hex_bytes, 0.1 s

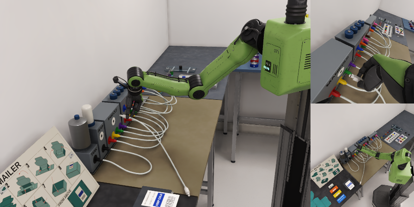R -164 709 1363, -31 92 -24, 23 32 92, 8, tips 14 34 124, 25 56 126, 6 56 125, -10 43 56. Base. Camera 1720, -3 43 90, 100 6 0

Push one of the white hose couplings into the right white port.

83081887180076A875FFF800800800800800800800800800800800800800800800
